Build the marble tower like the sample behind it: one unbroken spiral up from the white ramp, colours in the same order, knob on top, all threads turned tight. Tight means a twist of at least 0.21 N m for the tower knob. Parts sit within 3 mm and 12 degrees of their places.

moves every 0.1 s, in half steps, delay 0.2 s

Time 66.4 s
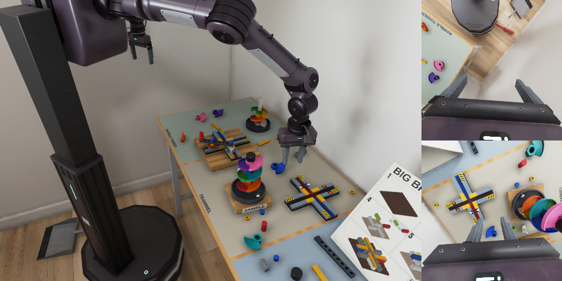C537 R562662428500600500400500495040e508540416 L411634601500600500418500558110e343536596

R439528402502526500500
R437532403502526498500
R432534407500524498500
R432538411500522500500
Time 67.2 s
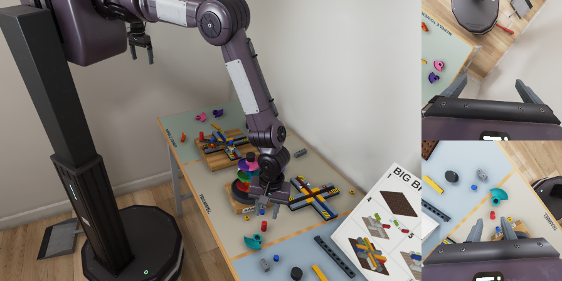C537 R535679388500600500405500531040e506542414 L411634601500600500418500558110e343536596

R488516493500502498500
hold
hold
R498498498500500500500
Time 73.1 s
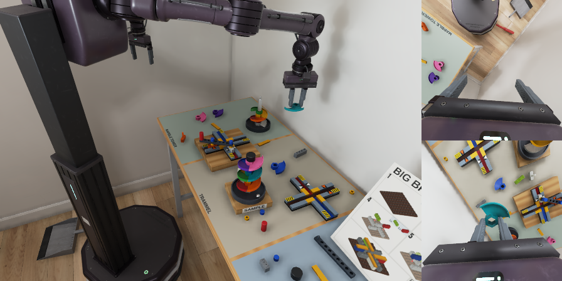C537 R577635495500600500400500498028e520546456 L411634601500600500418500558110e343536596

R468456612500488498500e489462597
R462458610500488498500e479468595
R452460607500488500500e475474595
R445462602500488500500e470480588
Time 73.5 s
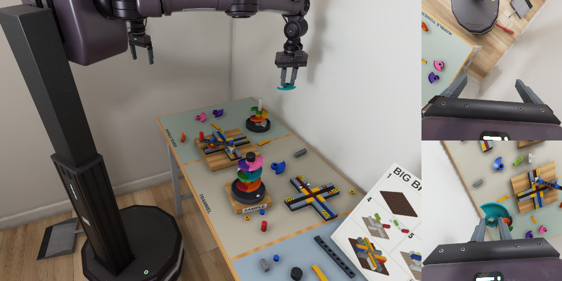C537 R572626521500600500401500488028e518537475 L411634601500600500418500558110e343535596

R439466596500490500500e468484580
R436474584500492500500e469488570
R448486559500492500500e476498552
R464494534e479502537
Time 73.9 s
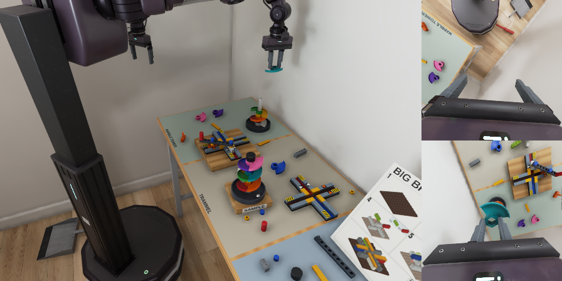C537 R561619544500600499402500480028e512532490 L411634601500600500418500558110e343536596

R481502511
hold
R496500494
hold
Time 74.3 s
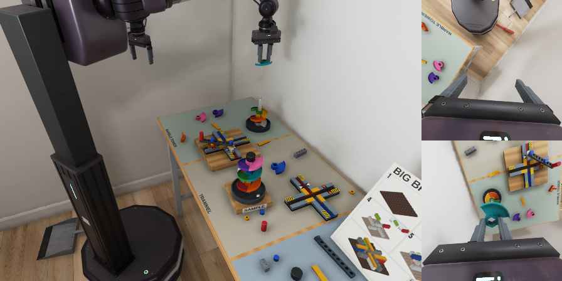C537 R555618552500600499403500477028e510532494 L411634601500600500418500558110e343536596

L498500498
R494504496e493512512 L498506498e508510503
R496516496e495526514 L498518498e508520503
R496530496e493538514 L498530498e506534500
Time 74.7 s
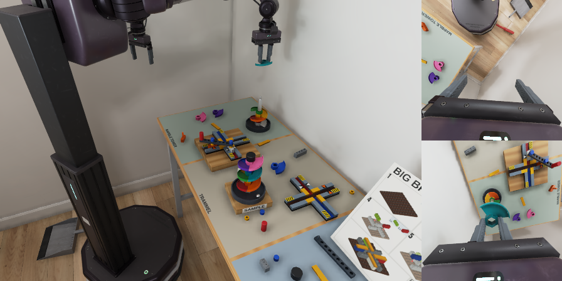C537 R555618551500600500403500477028e511532493 L411634601500600500418500558110e343536596

R496542496e493548514 L498540500e506544500
R496550496e493556512 L498550500e506550500
R496554496e493556514 L498554498e508552501
R494550496e493554514 L498550498e508550501
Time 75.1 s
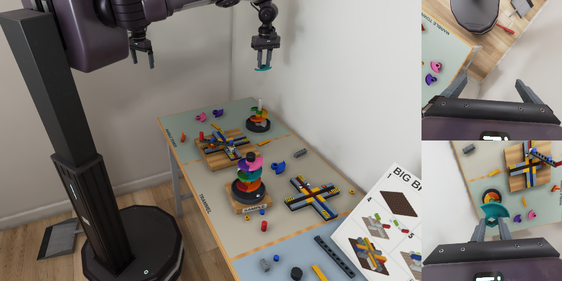C537 R555626551500600499403500477028e510541493 L411642601500600500418500558110e343545596

R494540496e493548512 L498540498e506542500
R496538496e493546512 L498538498e506542500
R496538496e493548512 L498540498e506544500
R496540496e493550512 L498542498e506546500
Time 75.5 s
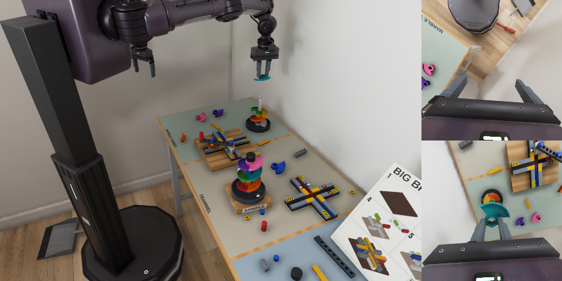C537 R555637551500600499403500477028e510551493 L411653601500600500418500558110e343555596

R496544496e493550514 L500544498e508546501
R496542496e493548514 L498542498e506544500
R496540498e493548512 L498538500e506542500
R496536498e493546510 L498536498e504542500
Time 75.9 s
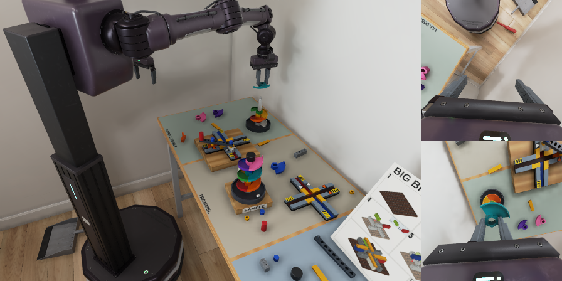C537 R555647551500600499403500477028e510561494 L411663601500600500418500558110e343565596

R494528496e495542510 L498530498e504540500
R496516496e497530512 L498518498e506526502
hold
hold
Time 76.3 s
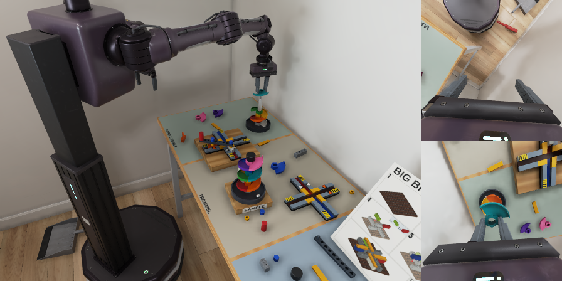C537 R555655551500600500403500477028e511569493 L411670601500600500418500558110e343573596

hold
hold
R492508495502498500500
R490514495
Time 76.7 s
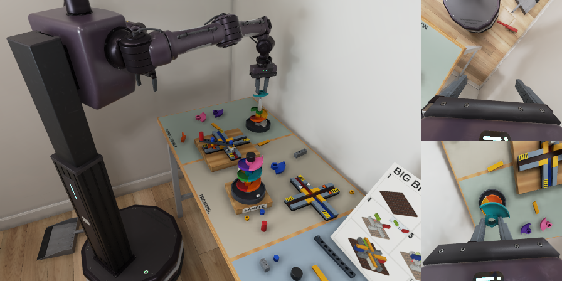C537 R555655551500600500403500477028e510569493 L411671601500600500418500558110e343573596

R494520494
R496524496
R496528498
R496530498
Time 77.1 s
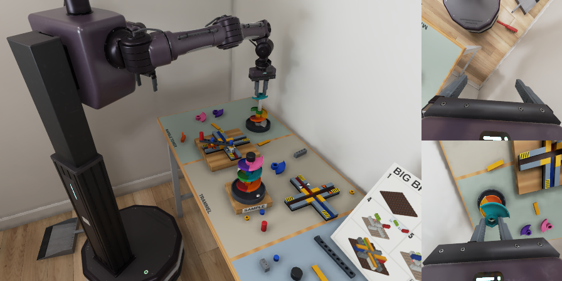C537 R554659551500600500403500476028e511571492 L411671601500600500418500558110e343573596

R496540496
R496548496
R496548496
R496540496
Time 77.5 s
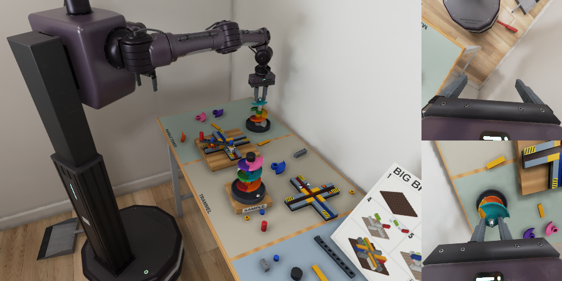C537 R554668551500600500403500476028e510576494 L411671601500600500418500558110e343573596

R496528496
R494516496500500500513
R494506496
R496500496
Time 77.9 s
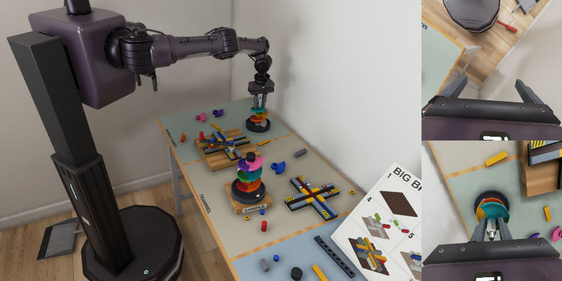C537 R554675551500600500403500476028e508580496 L411671601500600500418500558110e343573596

hold
hold
R494498496
hold
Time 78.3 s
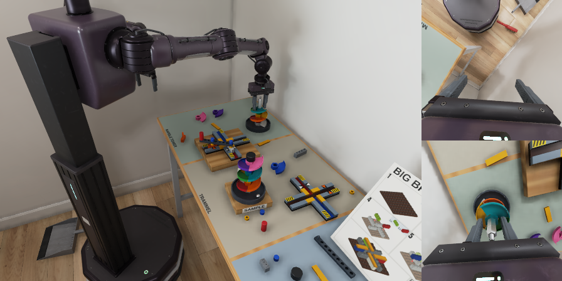C537 R554676551500600500403500476041e508581497 L411671601500600500418500558110e343573596

hold
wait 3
R495498492
hold
hold
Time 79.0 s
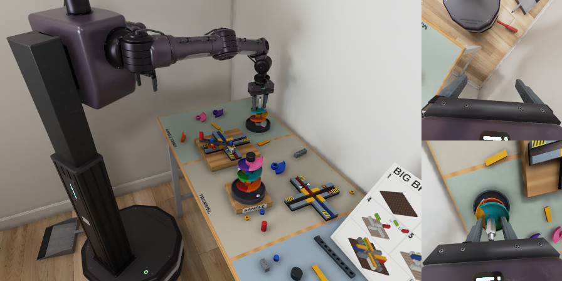C537 R554676551500600500403500476041e509580496 L411671601500600500418500558110e343573596

hold
R494480496
R494458496
R496430496
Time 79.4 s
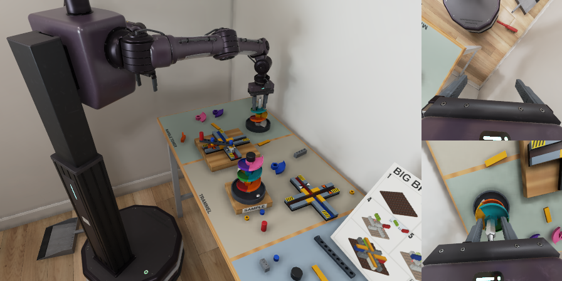C537 R554675551500600500403500476041e509579495 L411671601500600500418500558110e343573596

R497412492500498500500
R497420480500492500500
R499442462500484500500
R505468434500472500500e522470441
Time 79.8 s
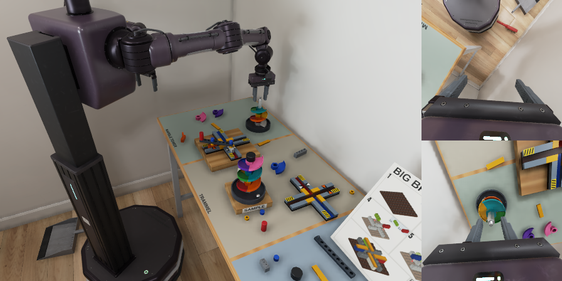C537 R554660550500600501403500475041e513570489 L411671601500600500418500558110e343573596

R506488410500460500500e526476420
R507504398500456500500e522488413
R507514396500454500500
R507522398500454500500
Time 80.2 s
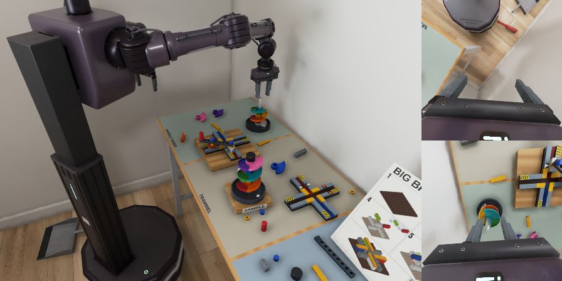C537 R555654535500600501412501452041e518564470 L411671601500600500418500558110e343573596

R509526402500454500500
R507528402498456500500
R507532402498456500500
R507534404500456500500
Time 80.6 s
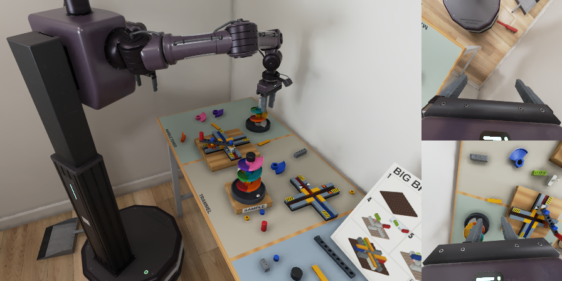C537 R558659513500600501434500425041e520566451 L411671601500600500418500558110e343573596

R507538402500456500500
R507542404500456500500e488524441
R506546408500456500500e487528449
R506552414500460500500e489526461
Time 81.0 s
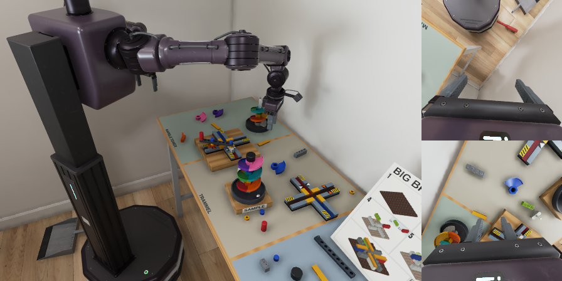C537 R559668491500600500463500407041e517570435 L411671601500600500418500558110e343573596

R505552424500466498500e488522473
R504546448500476498500
R500534472500486498500
R499516490
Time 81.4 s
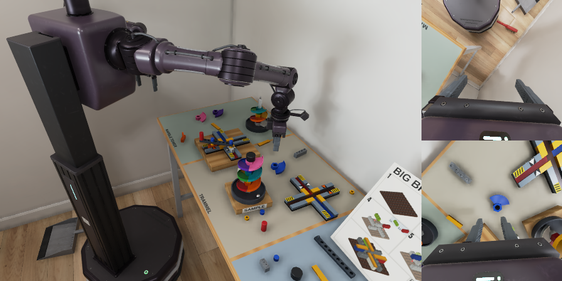C537 R561680473500600500490500401041e514575427 L411670601500600500418500558110e343573596

hold
hold
hold
hold
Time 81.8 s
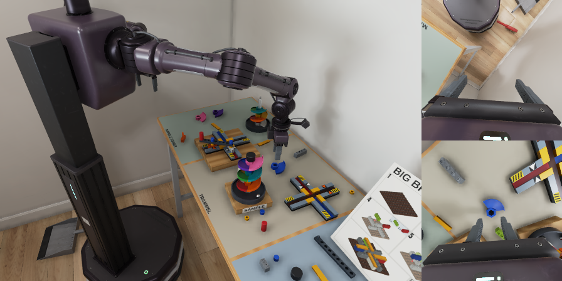C537 R561683471500600500494500400041e514575427 L411671601500600500418500558110e343573596

hold
R498498502
R498498506
R498498504
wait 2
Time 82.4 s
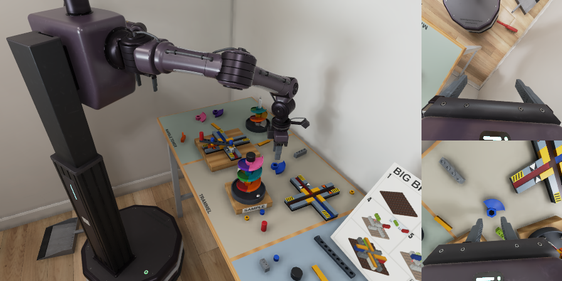C537 R562683472500600500494500400041e514575428 L411671601500600500418500558110e343573596

R496508500
R496520500
R498534500
R498546500
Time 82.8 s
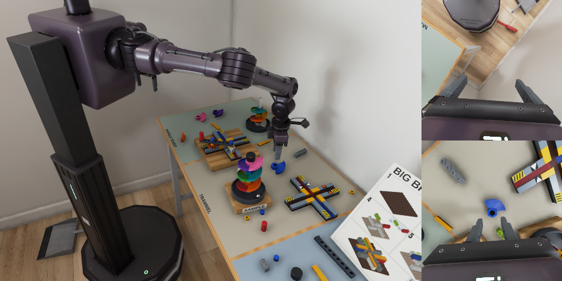C537 R561685472500600500494500400041e515576429 L411671601500600500418500558110e343573596

R496544500500500500500
R496536500
R496526500
R496518500
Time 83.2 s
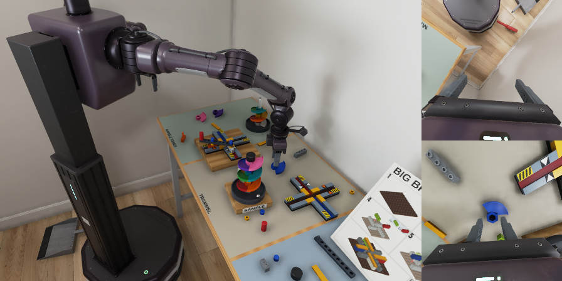C537 R561695472500600500494500400041e517578434 L411671601500600500418500558110e343573596

R498508498500500500500
hold
hold
R496498500500500500483
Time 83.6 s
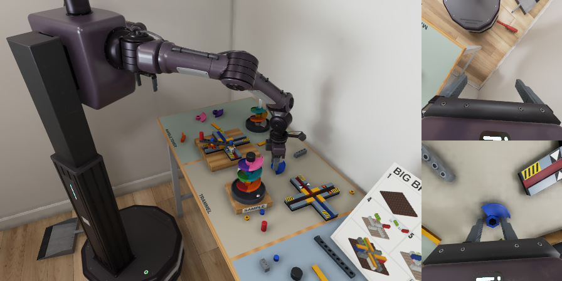C537 R561698472500600500494500400041e517579436 L411671601500600500418500558110e343573596

hold
R498496500
hold
hold
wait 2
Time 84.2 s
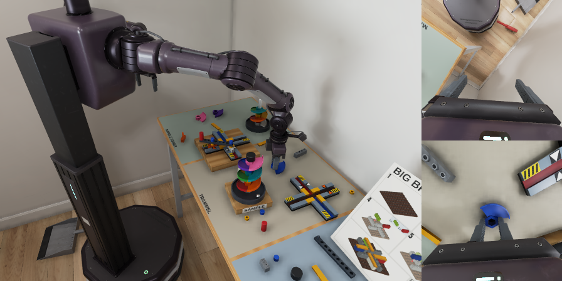C537 R561698472499600500494500400028e517579436 L411671601500600500418500558110e343573596

R496498500500500500495
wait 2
R498482500
R498462500
R498436500
R496416506500498500500
R494412532500490500500
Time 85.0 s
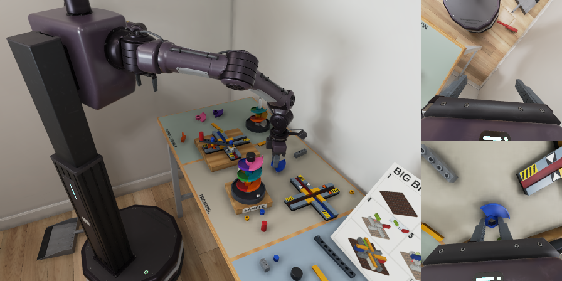C537 R561693472499600500494500400028e516577432 L411671601500600500418500558110e343573596

R490416557498482500500
R488426579498476500500
R490436592500474500500
R487444597500472500500
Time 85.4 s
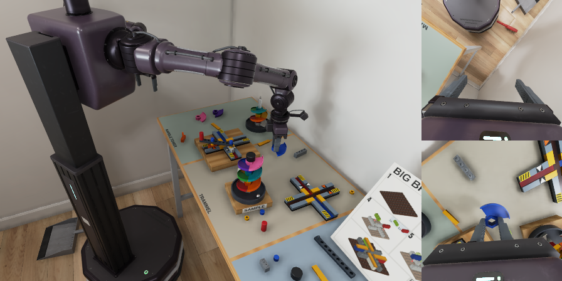C537 R560674481500600500503500400028e516573432 L411670600500600500418500558110e343573596

R487448599500470500500
R487452599500468500500
R487456601500468500500
R485462603500468500500e503476600
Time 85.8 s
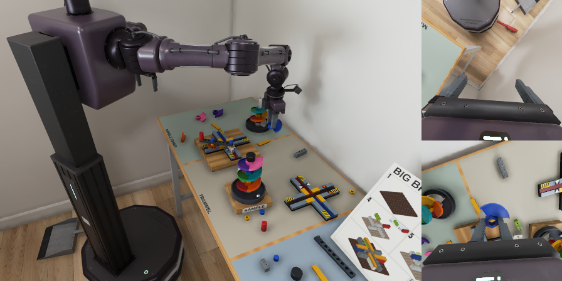C537 R559663503500600500526500403028e519570447 L411671601500600500418500558110e343573596

R487464603500468498500e495468602
R489466605500468498500
R487474603500470500500
R485486599502470500500
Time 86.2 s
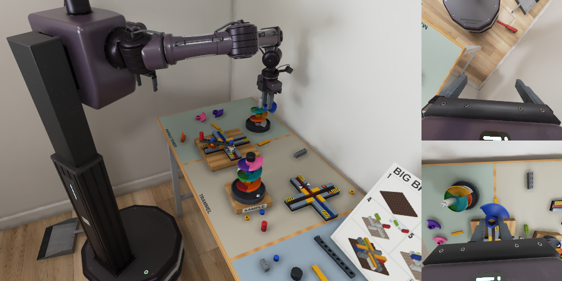C537 R556654526500600499549499413028e519564468 L411671601500600500418500558110e343573596

R488496589502472498500
R492508562500480498500
R494516532500490500500
R497512510502496500500
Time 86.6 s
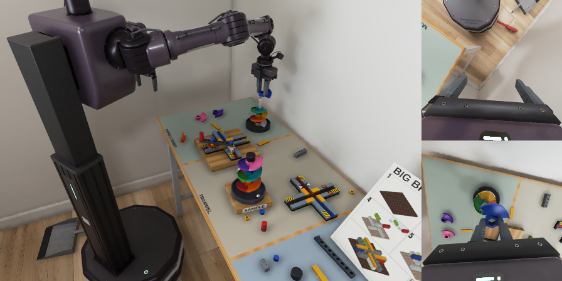C537 R554652547500600500567500425028e513565489 L411671601500600500418500558110e343573596

hold
hold
hold
hold
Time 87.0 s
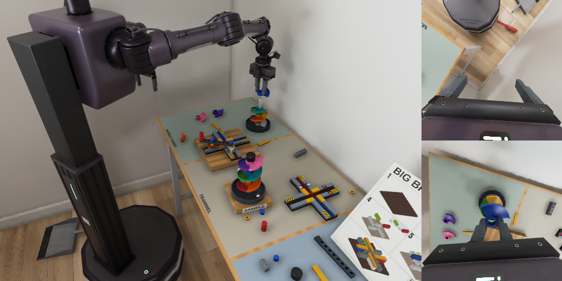C537 R554655550500600500569500428028e512567490 L411671601500600500418500558110e343573596

hold
R496500496
R494500494
hold
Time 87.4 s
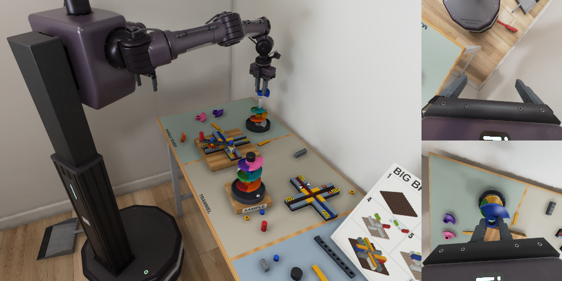C537 R554655550500600500569500427028e512567490 L411671601500600500418500558110e343573596

hold
hold
R498506498
R498516496498498500500
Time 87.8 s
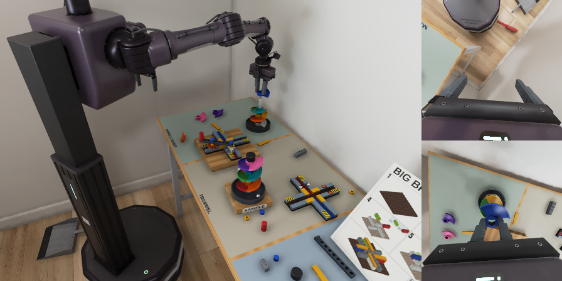C537 R554655550500600500569500427028e512567490 L411671601500600500418500558110e343573596

R498524496
R498528498
R496530498
R496532496
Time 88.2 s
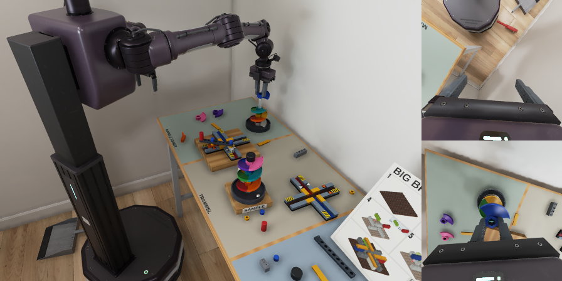C537 R554659550500600499570499428028e511570492 L411671601500600500418500558110e343573596

R496538494
R496540496
R496532496
R496522496500500500512
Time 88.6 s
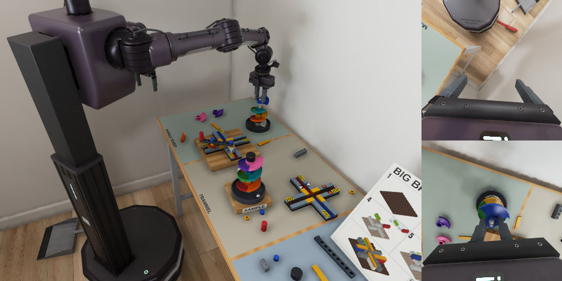C537 R554667550500600499569499428028e511574493 L411671601500600500418500558110e343573596

hold
hold
R496498496
hold
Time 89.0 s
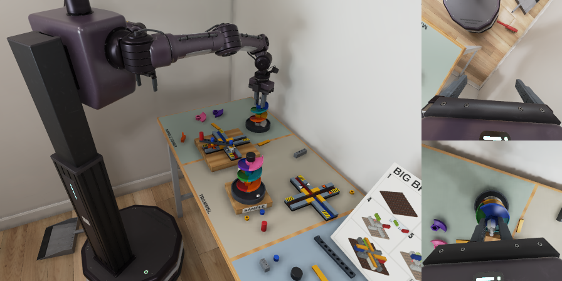C537 R554671550500600499569499428031e510576494 L411671601500600500418500558110e343573596

hold
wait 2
R496482496
R496462496
R496432496502500502500
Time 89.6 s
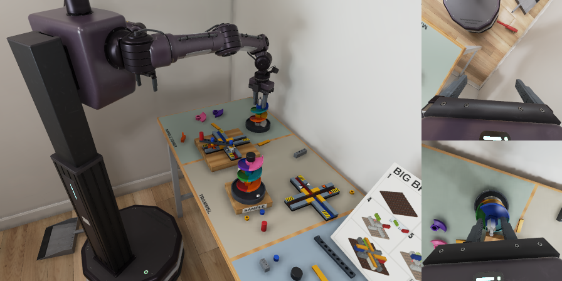C537 R554671550500600499569499428040e510575494 L411671601500600500418500558110e343573596

R492412497502496502500
R484416503500484500500
R471434512498470500500
R459460519498454500500
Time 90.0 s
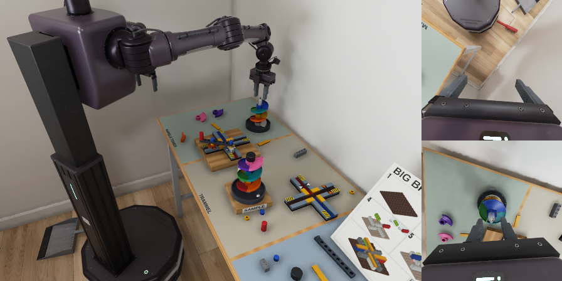C537 R554656550499600500571501430040e512566490 L411671601500600500418500558110e343573596

R450482527500442500500
R446498528500438500500
R446508528500438500500e484488523
R446518526500438500500
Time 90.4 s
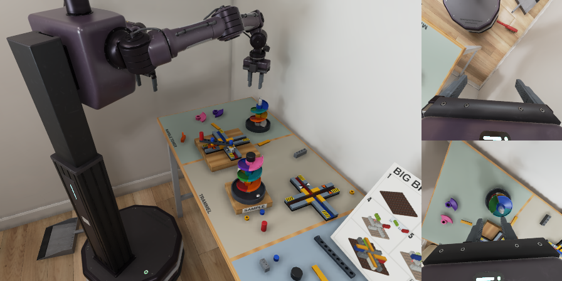C537 R545649556500600500592500461040e510561492 L411671601500600500418500558110e343573596

R446522526502438500500
R448528526502438500500
R450530527500440500500
R450532527500440500500
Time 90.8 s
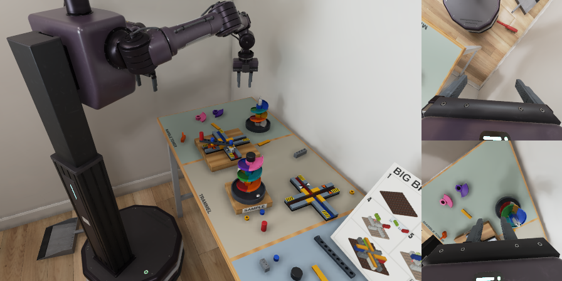C537 R533653562500600500600500509040e508560495 L411671601500600500418500558110e343573596

R448534526500440500500e482524533
R450536527500440500500e482532533
R450540527502440500500e480532533
R450542527502442500500e473528536
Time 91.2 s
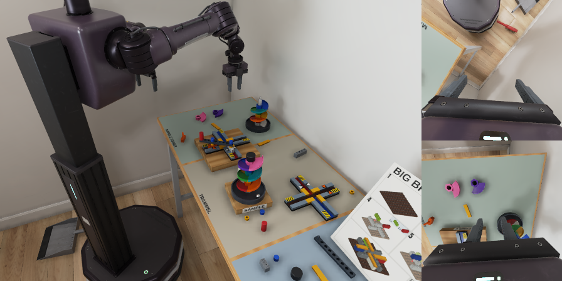C537 R522661569500600499585500553040e505563502 L411671601500600500418500558110e343573596

R450542525500442500500e469526540
R452542525500442500500
R452544525500442500500
R454546523500446500500
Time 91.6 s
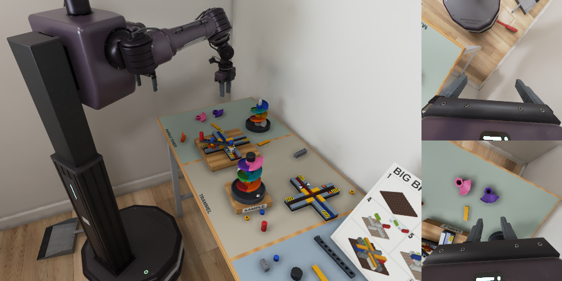C537 R512670575500600500553500585040e499568509 L411671601500600500418500558110e343572596

R460544521502452500500
R473534514502466500500
R484524505500480500500
R494510500500490500500
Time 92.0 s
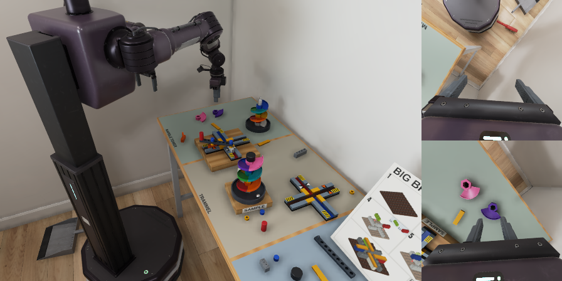C537 R502681581500600500516500599040e492573515 L411671601500600500418500558110e343573596

R498502496
hold
hold
hold
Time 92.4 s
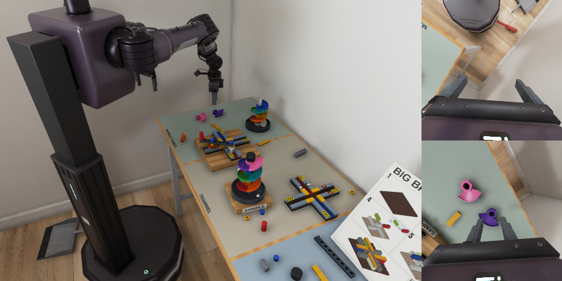C537 R501683582500600500510500600040e491574516 L411671601500600500418500558110e343573596

hold
R502498494
hold
R502498496
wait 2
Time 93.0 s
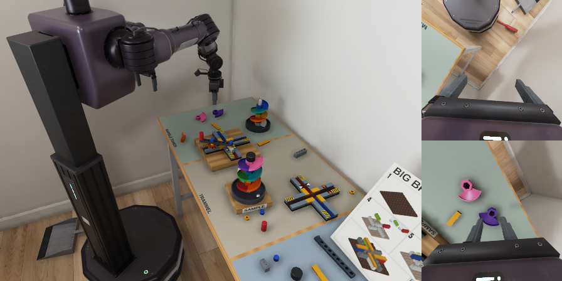C537 R501683582500600500510500599040e491574516 L411671601500600500418500558110e343573596

R498508496
R500520496
R500538496502502500500 L500498498
R500548496
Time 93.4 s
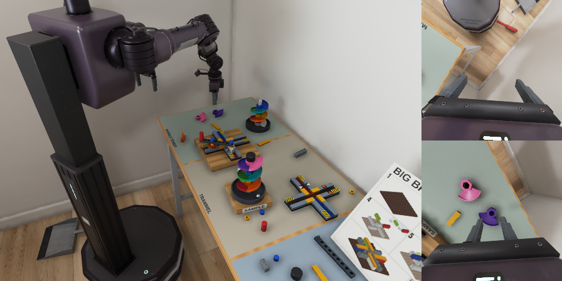C537 R501684582500600500510500599040e491576517 L411671601500600500418500558110e343573596

R500546494
R500538496500500500500
R500528496
R500518496
